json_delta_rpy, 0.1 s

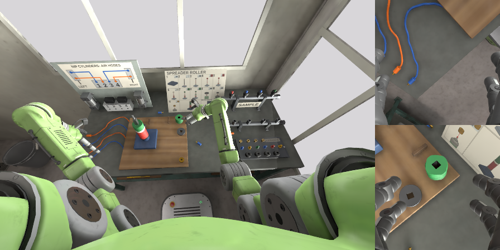R 600 -55 151, 41 49 -77, 77 -64 0, 88, tips 19 -52 146, 18 52 147, -18 52 147, -18 -52 147. L 405 470 223, 4 -4 -100, -75 -66 0, 126, tips 18 74 147, 18 -74 147, -18 -74 147, -18 74 147. Base. Camera 100 -6 837, 53 -3 -85, -7 -100 0

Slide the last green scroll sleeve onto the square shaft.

{"right": {"position": {"x": 0.4, "y": 0.6, "z": -0.2}}, "left": {"position": {"x": 0.4, "y": 0.7, "z": -0.5}}}
